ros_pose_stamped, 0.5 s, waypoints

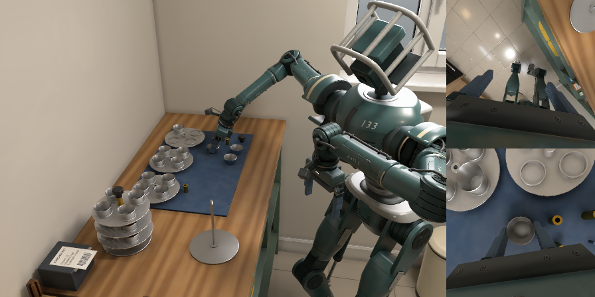R 311 -609 36, 34 -27 -90, -59 -81 2, 53. L 329 126 235, 0 0 -100, 0 -100 0, 110. Base. Camera 1014 917 1021, -38 -77 -51, -89 46 -4
right_pose: {position: {x: 0.3107, y: -0.6091, z: 0.0360}, orientation: {x: 0.927, y: -0.301, z: 0.209, w: 0.077}}
right_gripper: {position: 0.0535}
left_pose: {position: {x: 0.3291, y: 0.1264, z: 0.2346}, orientation: {x: 1.000, y: 0.000, z: 0.000, w: 0.000}}
left_gripper: {position: 0.1100}
base: {forward: 0.0000, left: 0.0000, turn_left: 0.000}

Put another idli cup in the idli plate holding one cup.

right_pose: {position: {x: 0.3124, y: -0.6105, z: 0.0537}, orientation: {x: 0.927, y: -0.301, z: 0.209, w: 0.077}}
right_gripper: {position: 0.0433}
